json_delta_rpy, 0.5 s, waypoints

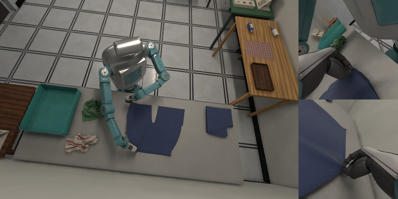R 686 -389 845, 2 1 -100, 93 36 2, 0, tips 17 42 123, 28 54 124, 4 59 125. L 309 -160 897, 1 0 -100, 60 80 0, 0, tips 12 -44 121, 20 -54 124, 4 -56 125. Base. Camera 788 -386 2195, -27 28 -92, 60 79 6

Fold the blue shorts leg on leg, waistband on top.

{"right": {"position": {"x": 1.5, "y": 2.7, "z": 13.5}, "rotation": {"roll": -0.7, "pitch": 1.1, "yaw": -1.0}, "thumb": {"thumb_x": 1.8, "thumb_y": 26.7, "thumb_z": -13.2}, "index": {"index_x": -7.7, "index_y": -16.2, "index_z": -7.8}, "middle": {"middle_x": 0.3, "middle_y": -8.9, "middle_z": -4.7}}, "left": {"position": {"x": 17.1, "y": 16.9, "z": 49.2}, "rotation": {"roll": 0.4, "pitch": -0.4, "yaw": 0.3}, "thumb": {"thumb_x": 7.0, "thumb_y": -22.0, "thumb_z": -11.0}, "index": {"index_x": 0.2, "index_y": 17.8, "index_z": -8.4}, "middle": {"middle_x": 0.8, "middle_y": 10.7, "middle_z": -5.0}}, "base": {"forward": 0.0, "left": 0.6, "turn_left": 0.0}}
